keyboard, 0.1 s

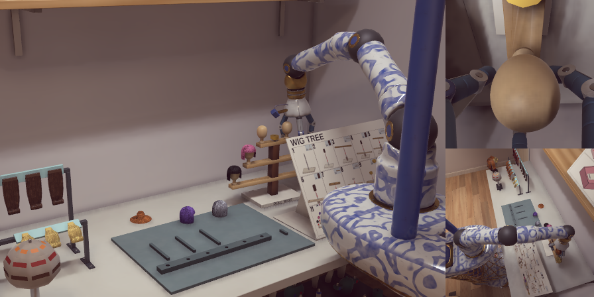R 260 559 1860, 11 99 5, -2 -5 100, 62, tips 0 -39 147, 34 20 147, -33 19 147. Base. Camera 747, 0 30 95, 100 -1 0

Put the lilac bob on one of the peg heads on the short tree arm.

> r5
